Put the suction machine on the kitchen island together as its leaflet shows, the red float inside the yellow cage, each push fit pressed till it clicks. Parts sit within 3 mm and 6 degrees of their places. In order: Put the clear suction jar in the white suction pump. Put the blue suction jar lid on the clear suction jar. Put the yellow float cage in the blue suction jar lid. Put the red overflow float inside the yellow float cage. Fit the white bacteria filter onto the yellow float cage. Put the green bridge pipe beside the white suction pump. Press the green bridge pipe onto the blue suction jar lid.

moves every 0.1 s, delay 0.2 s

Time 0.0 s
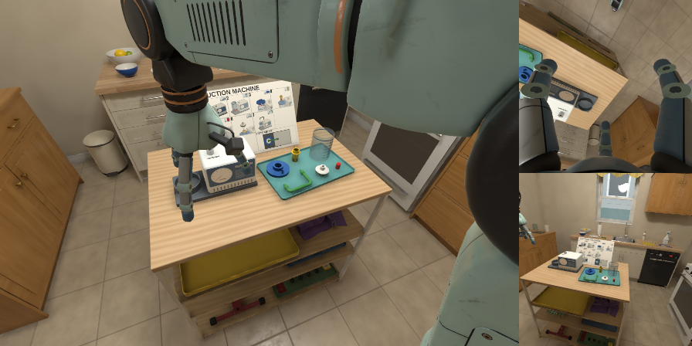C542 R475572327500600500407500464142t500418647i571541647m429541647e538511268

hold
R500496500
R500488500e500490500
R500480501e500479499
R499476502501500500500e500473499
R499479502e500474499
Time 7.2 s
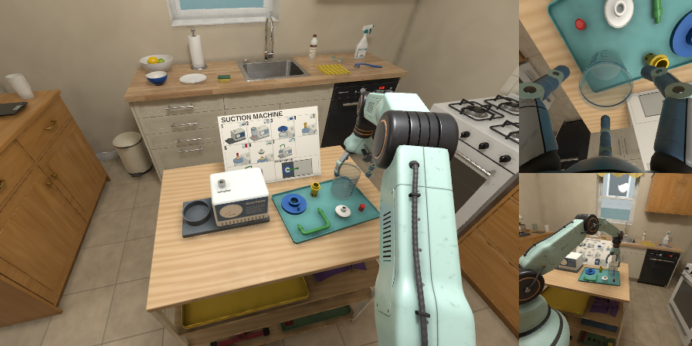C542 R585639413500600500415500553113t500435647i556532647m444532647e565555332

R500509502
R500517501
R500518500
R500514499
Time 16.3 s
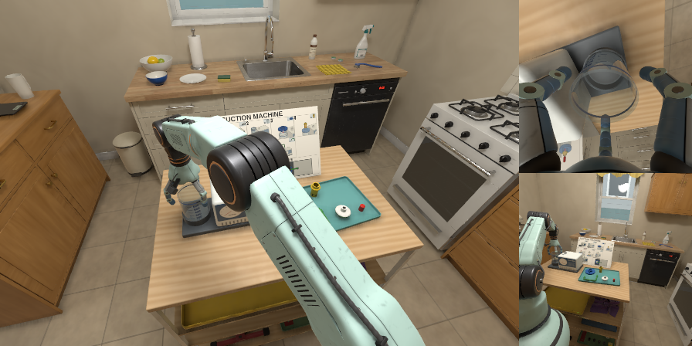C542 R442642381501600499418501557108t500438647i554531647m446531647e496558317

R500481500
R500487500
R500493500
hold
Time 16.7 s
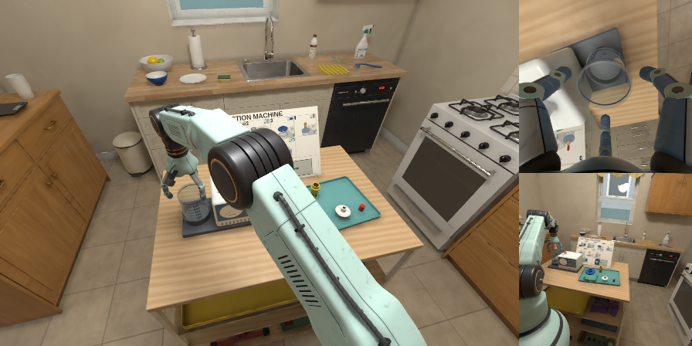C542 R442635381501600499418501557108t500438647i554531647m446531647e497556316

hold
hold
R507494501t500513500i490494500m510494500
R516487503
R527480504500499500500i490494500m510494500
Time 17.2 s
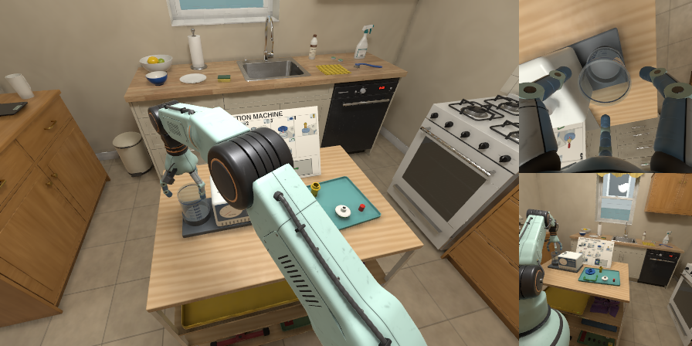C542 R442633381501600499418502557108t500438647i554531647m446531647e497556316

R536477505500498500500t500504500i490494500m510494500
R542477507500498500500t500502500i490494500m510494500
R546478508500498500500t500503500i490494500m510494500
R548481508500497500500t500510500i495497500m504498500
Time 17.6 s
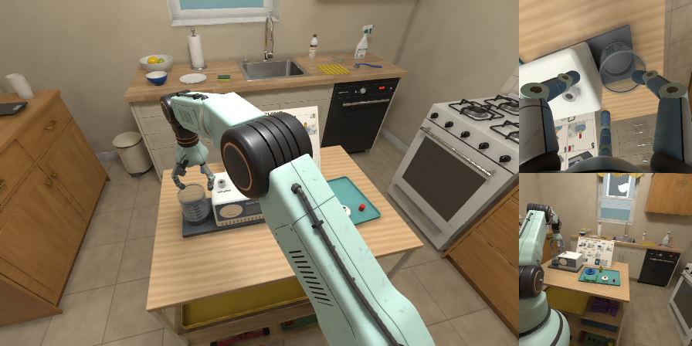C542 R451626382501600499418501557085t500450647i544525647m456525647e504547315

R549485507t500511500i496497500m504498500
R549489508500498499500t500509499i489493497m511494497
R551493508500497499500t500504500i498499500m503499500
R552498508500497499500t500509498i489494497m511494497
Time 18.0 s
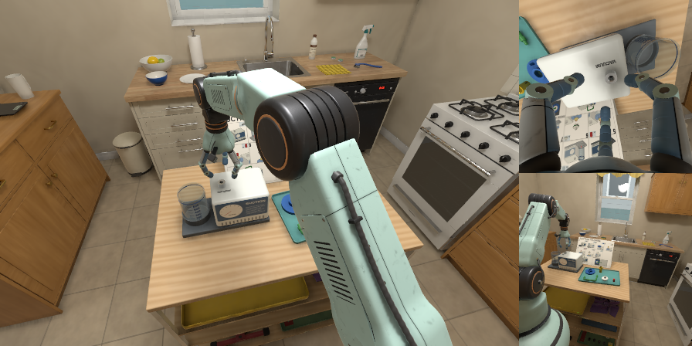C542 R474617386500600499415500553064t500459647i534520647m465520647e516537312

R552502508500497500500t500501500i504503501m496502501
R550508508500498500500t500499500
R549513508500498499500t500496501
R548518508500497499500
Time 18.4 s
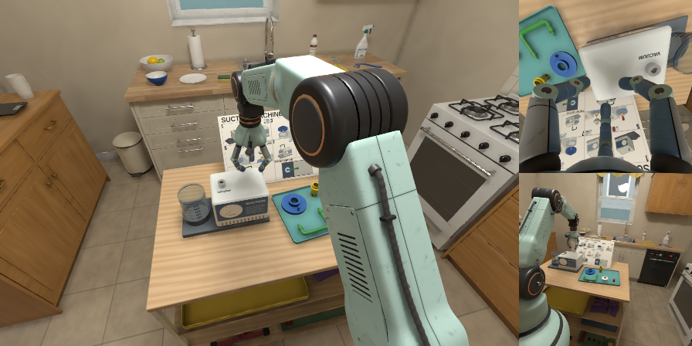C542 R497616390500600500413500549046t500467646i526515645m474515645e526532311

R545523507500497500500
R542529506500498500500
R538534506501498499500
R531540505501498499500
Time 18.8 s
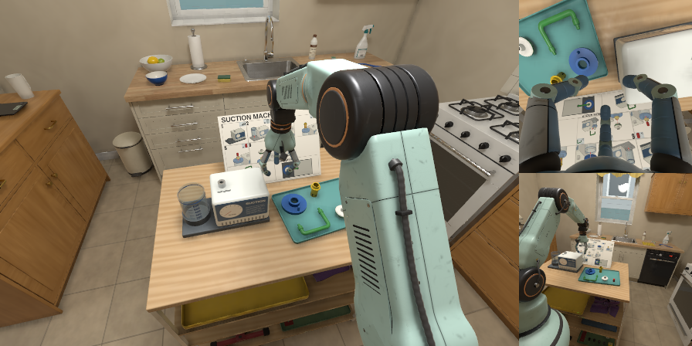C542 R518624393500600499411500546058t500463647i532519647m468518646e534532314

R525543504500498500500
R516545502500498500500
R507543501501498499500
R502534500
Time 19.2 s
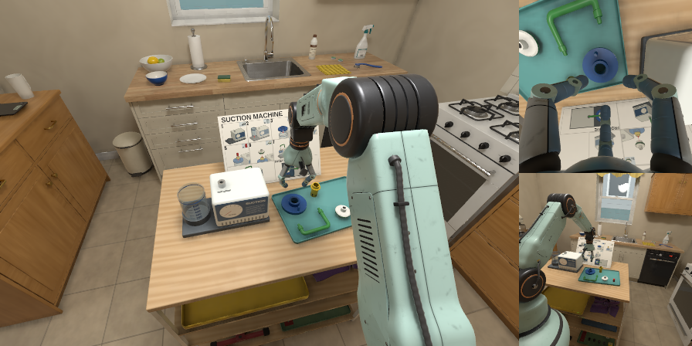C542 R532640395500600499410500543058t500463647i532519647m468518646e539537320

R500524499
R500512500
hold
hold
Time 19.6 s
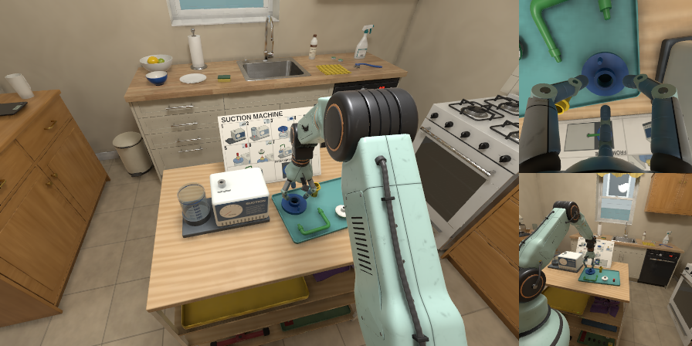C542 R534656396501600500409501542058t500463647i532519647m468518646e539543325

hold
hold
R500507501
R500514501
R500517501
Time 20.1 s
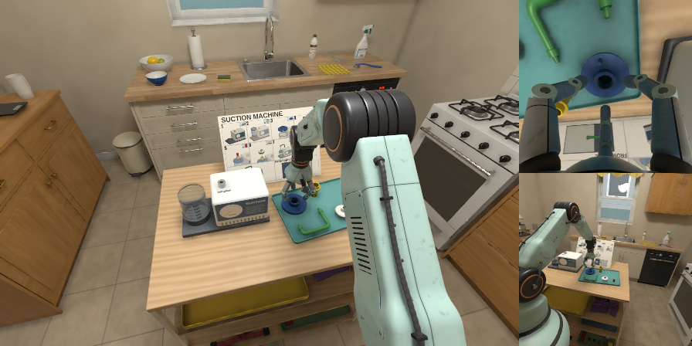C542 R534656396501600500409500542058t500463647i532519647m468518646e539543325

R500516501
R500515500
R500512500
R500507500
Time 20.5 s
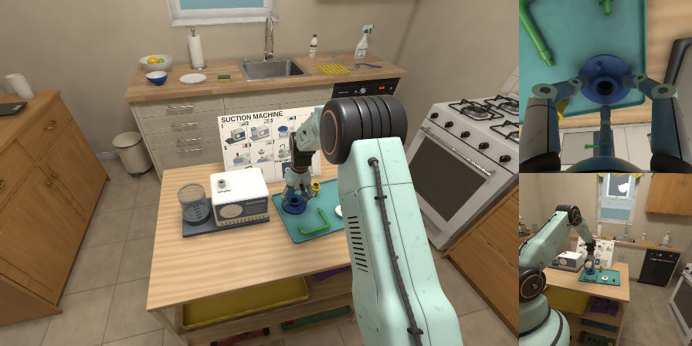C542 R534662396501600500409501542058t500463647i532519647m468518646e539547328

hold
hold
Rt500506500i495497500m505497500
Rt500512500i490494500m510494500
Rt500512500i490494500m510494500
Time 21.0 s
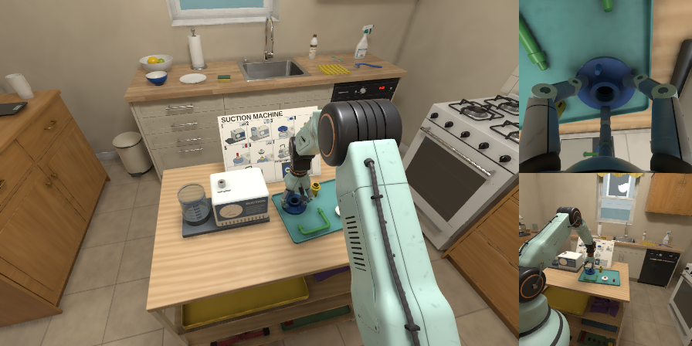C542 R534667396501600500409500542058t500463647i532519647m468518646e539549329

Rt500511500i490494500m510494500
Rt500504498i494496497m506497497
Rt500516491i479488488m521488488
Rt500527484i467481476m534480476
